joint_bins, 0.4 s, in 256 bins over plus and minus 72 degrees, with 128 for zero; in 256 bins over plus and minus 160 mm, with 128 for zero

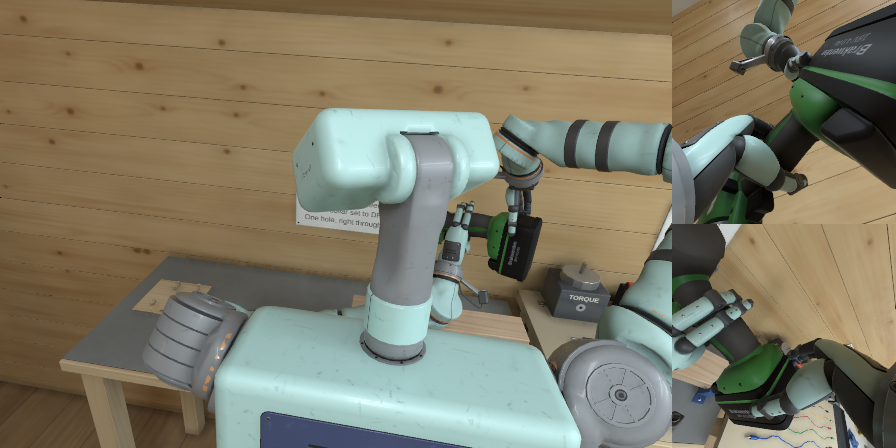R joints 146 68 -117 109 -116 100 -135, 472 -233 439, -9 -20 -98, 93 -37 -2, 70, tips 20 2 106, 17 85 105, 5 84 106. L joints 59 0 -55 79 -73 -72 135, 534 -150 408, 92 -34 21, 14 -20 -97, 46, tips 13 -12 105, 17 -75 107, 4 -66 105. Torso joints 285. Base. Camera -323 19 776, 89 12 -43, 16 -99 5

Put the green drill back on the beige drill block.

133 126 128 120 131 133 118 173 128 128 128 128 128 128 128 128 128 132 128 132 133 133 133 119 98 128 128 128 128 128 128 128 128 128 128 128 128 128
